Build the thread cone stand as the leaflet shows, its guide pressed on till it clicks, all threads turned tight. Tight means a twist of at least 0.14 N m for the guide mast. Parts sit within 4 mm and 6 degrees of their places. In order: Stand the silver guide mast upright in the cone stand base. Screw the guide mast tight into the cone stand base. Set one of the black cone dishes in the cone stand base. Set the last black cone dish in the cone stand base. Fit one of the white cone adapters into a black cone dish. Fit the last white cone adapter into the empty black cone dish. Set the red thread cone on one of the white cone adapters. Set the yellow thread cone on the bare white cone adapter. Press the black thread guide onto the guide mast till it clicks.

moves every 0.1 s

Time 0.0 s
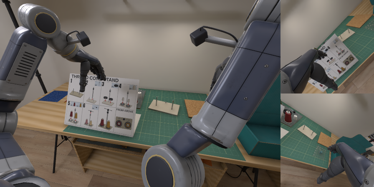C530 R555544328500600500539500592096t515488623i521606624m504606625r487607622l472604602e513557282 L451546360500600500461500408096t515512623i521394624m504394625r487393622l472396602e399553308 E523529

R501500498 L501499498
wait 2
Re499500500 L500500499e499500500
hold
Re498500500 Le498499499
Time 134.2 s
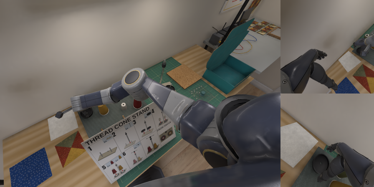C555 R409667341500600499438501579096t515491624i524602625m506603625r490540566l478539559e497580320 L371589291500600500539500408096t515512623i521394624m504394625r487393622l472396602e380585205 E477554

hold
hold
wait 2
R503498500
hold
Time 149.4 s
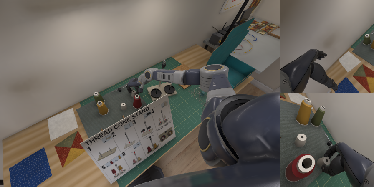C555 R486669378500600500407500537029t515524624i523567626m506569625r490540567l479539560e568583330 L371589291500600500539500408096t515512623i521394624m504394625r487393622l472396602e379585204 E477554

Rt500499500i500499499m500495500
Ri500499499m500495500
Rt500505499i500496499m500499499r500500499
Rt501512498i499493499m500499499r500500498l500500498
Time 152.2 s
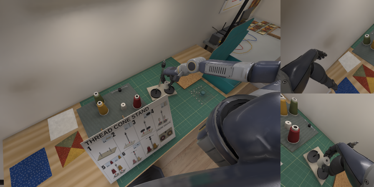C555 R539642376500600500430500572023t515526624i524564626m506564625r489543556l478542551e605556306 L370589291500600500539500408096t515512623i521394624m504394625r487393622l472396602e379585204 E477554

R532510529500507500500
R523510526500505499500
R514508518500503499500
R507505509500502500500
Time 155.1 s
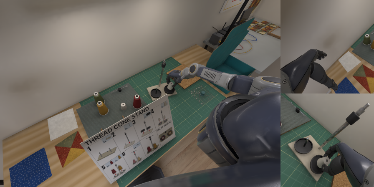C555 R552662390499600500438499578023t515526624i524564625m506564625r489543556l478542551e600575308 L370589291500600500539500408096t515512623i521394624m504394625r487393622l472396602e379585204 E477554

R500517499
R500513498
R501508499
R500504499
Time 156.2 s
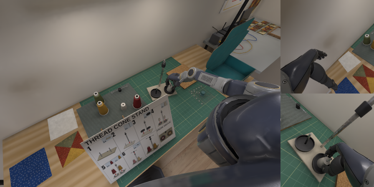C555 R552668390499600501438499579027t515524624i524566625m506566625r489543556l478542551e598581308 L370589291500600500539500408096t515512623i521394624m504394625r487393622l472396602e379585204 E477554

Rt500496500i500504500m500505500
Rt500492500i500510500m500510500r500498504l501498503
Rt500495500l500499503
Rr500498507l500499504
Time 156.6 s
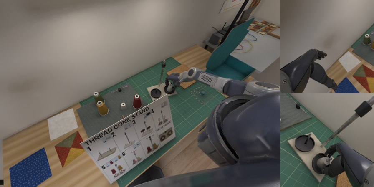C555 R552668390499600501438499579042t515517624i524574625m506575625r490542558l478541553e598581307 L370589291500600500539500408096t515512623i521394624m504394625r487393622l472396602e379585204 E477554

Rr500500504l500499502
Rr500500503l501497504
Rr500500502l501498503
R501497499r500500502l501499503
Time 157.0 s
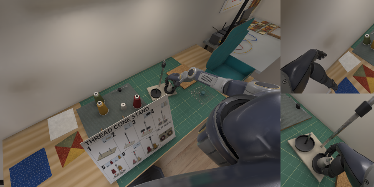C555 R552668390499600501438499579044t515517624i524576625m506577625r490541563l478538557e598581308 L370589291500600500539500408096t515512623i521394624m504394625r487393622l472396602e379585204 E477554

R501492498r500500502
R500486496r500500502e505486501
R499478490500499500500l500501501
R498470484500498500500r500499501
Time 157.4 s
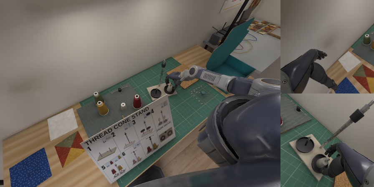C555 R552662388499600501438499578044t515517624i524576625m506577625r490541565l479539559e601575307 L370589291500600500539500408096t515512623i521394624m504394625r487393622l472396602e379585204 E477554

R494465476500497500500
R490464470500495500500e514465488
R485466466499494500500
R479469465499494500500
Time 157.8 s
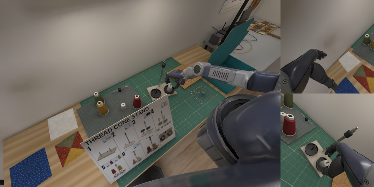C555 R548647376499600501433499574044t515517624i524576625m506577625r490540566l478539559e607561301 L370589291500600500539500408096t515512623i521394624m504394625r487393622l472396602e379585204 E477554

R474475465500494500500
R469480466500493500500e497469503
R465485468499492500500e491469512
R461490470499492500500e486475518
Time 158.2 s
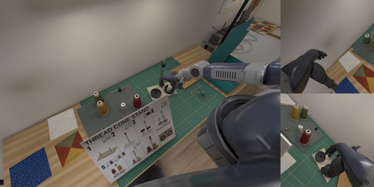C555 R535638362500600501425499566044t515517624i524576625m506577625r490540566l478539559e606546302 L370589291500600500539500408096t515512623i521394624m504394625r487393622l472396602e379585205 E477554

R458495473500492500500e482484523
R455500475500492500500e482499525
R453503478499492500500
R453507481499493500500
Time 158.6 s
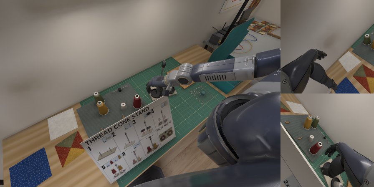C555 R518637352500600500418500558044t515517624i524576625m506577625r490540566l478539559e599545312 L370589291500600500539500408096t515512623i521394624m504394625r487393622l472396602e379585205 E477554

R453511485500493500500
R452515489501493501500
R453518494500493501500e468531528
R454520498500493500500e463524528
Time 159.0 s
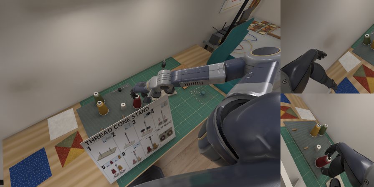C555 R494644346500600500412500547044t515517624i524576625m506577625r490540566l478539559e588560324 L370589291500600500539500408096t515512623i521394624m504394625r487393622l472396602e379585204 E477554

R456522502501494500500e459523525
R459523506501495500500e458521521
R465522509500495500500e462517516
R472519510500496501500e467511512
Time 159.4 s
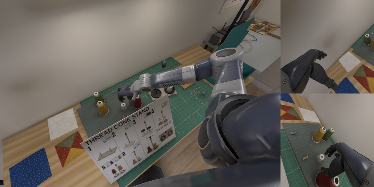C555 R476654348501600500408501539044t515517624i524576625m506577625r490540566l478539559e571569333 L371589291500600500539500408096t515512623i521394624m504394625r487393622l472396602e379585204 E477554

R482514508e478507507
R490508505501499500500e485505504
R496503503
hold
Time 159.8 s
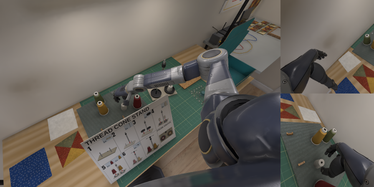C555 R470658351501600500407501537044t515517624i524576625m506577625r490540566l478539559e563571336 L371589291500600500539500408096t515512623i521394624m504394625r487393622l472396602e379585204 E477554

R501500500500500501500
R501500499
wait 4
R502499499
hold
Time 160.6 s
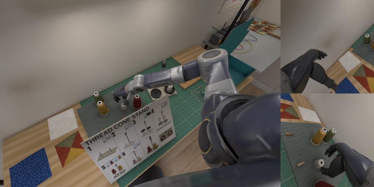C555 R470658351500600500407500537044t515517624i524576625m506577625r490540566l478539559e564571336 L371589291500600500539500408096t515512623i521394624m504394625r487393622l472396602e379585204 E477554

R502500499
hold
hold
R501503499
R500507499
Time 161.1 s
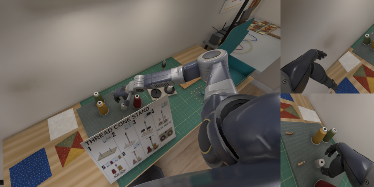C555 R470659351500600500407500537044t515517624i524576625m506577625r490540566l478539559e564571335 L371589291500600500539500408096t515512623i521394624m504394625r487393622l472396602e379585204 E477554

R500512499
R500516499
R501517500
R501516499t500504500i500495500m500497500
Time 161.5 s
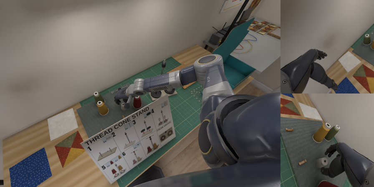C555 R470667352500600500407500537044t515517624i524576625m506577625r490540566l478539559e562576335 L371589291500600500539500408096t515512623i521394624m504394625r487393622l472396602e379585204 E477554

R501511499t500505500m500496500
R501506499t500505500i500495500
R501502499t500504500i500495500m500496501
Rt500504500i500495500m500496501
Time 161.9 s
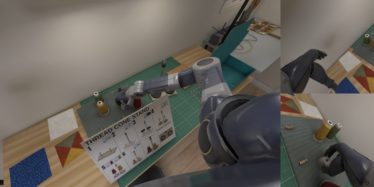C555 R470669351500600500407500537033t515522624i524570625m506572625r490540566l478539559e562579334 L371589291500600500539500408096t515512623i521394624m504394625r487393622l472396602e379585204 E477554

Rt500504500i500495500m500496500
Rt500504500i499494500m500494500
Rt500504500i499494500m500494500
Rt500499500i500499500m500495500
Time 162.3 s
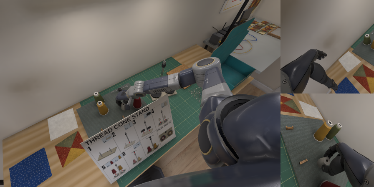C555 R470669351500600500407500537026t515524625i524565626m506566626r490540566l478539559e562579334 L371589291500600500539500408096t515512623i521394624m504394625r487393622l472396602e379585204 E477554

Rt500502499i500498499m500499499
Rt501509498i499496498m500498498r500500499l501500499
Rt501515497i499493498m500496498r500500497l501500497
Rt501513498i499494499
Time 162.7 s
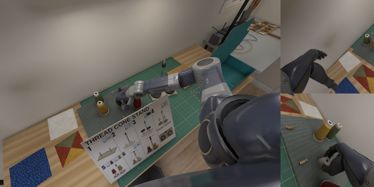C555 R470669351500600500407500537024t515526624i524565625m506566625r490540564l479539558e562579334 L371589291500600500539500408096t515512623i521394624m504394625r487393622l472396602e379585204 E477554

Rr500500497
Ri499493498r500500497l501500498
Rm500495498l501501498
Rt502511497r500500497l500501498
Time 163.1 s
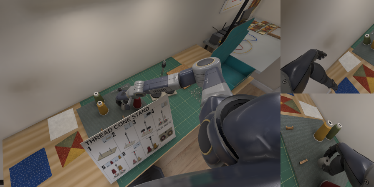C555 R470669351500600500407500537024t514526625i524564625m506566625r490540561l479540555e562579334 L371589291500600500539500408096t515512623i521394624m504394625r487393622l472396602e379585204 E477554

R501497500500501500500t502512497r500501497l500500498
R500492502500502500500l500500498
R500483506500506500500m500495498r500501497l500501498
R501475511500511500500t502513496i499493498l500501498e505495500
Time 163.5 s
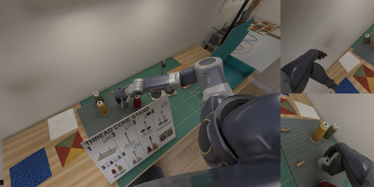C555 R470666353500600500409500541024t515526625i524564625m506566625r490541558l479540553e563578334 L371589291500600500539500408096t515512623i521394624m504394625r487393622l472396602e379585204 E477554

R502468518500518500500r500501498e505495500
R502464524500524500500r500501499l500501499e504499499
R504465525500527500500t502514497i498492498m500494498e501500500
R507468524501529500500r500501499e497497502
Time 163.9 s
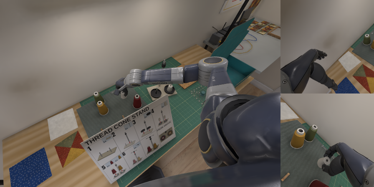C555 R470651363500600499428500569024t515526624i524564625m506566625r490542557l478542551e565577334 L371589291500600500539500408096t515512623i521394624m504394625r487393622l472396602e379585204 E477554

R510471524501530500500r499501499
R512474523500530500500t502515496
R515478522500530500500
R518480521500531500500e489494505
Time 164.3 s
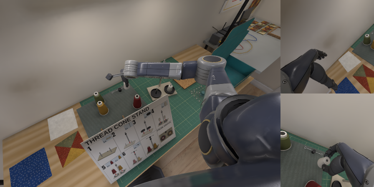C555 R476638374500600500472500596024t515526624i524565626m506566625r489542556l478542551e562576335 L371589291500600500539500408096t515512623i521394624m504394625r487393622l472396602e379585204 E477554

R521483520500531500500e488493505
R523485519500531499500e488496504
R524489517500530499500e488496504
R526492515500530500500
